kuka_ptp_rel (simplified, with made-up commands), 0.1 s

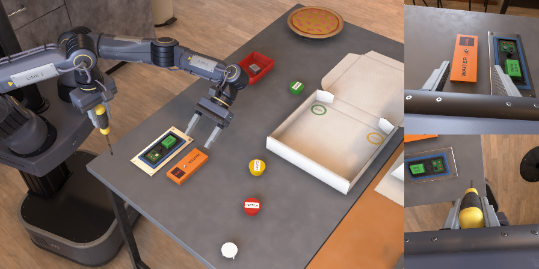R joints 27 22 65 85 -36 98 -120, 422 -174 237, 0 0 -100, -38 -93 0, 29. L joints 9 86 87 28 131 -96 -83, 631 -10 70, -26 -78 -57, -95 32 0, 72. Torso joints 412. Camera 1039 -834 1085, -29 61 -74, 92 39 -4

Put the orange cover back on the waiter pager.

R: GRIP(0.0)
L: PTP_REL {A1 -1.22, A2 0.13, A3 -0.10, A4 -2.60, A5 -0.16, A6 -0.85, A7 -1.10}
